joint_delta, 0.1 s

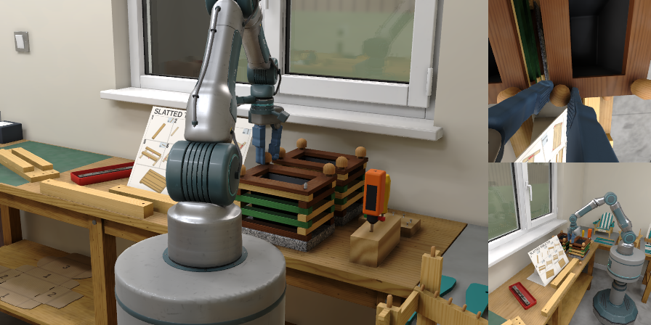R joints 1 28 101 0 52 -51, 571 -5 186, -1 0 -100, -77 64 1, 29. Torso joints 133. Base. Camera -1107 -351 647, 94 22 -27, 23 -97 0

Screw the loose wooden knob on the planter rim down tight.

R496506488502501808490 B500500500
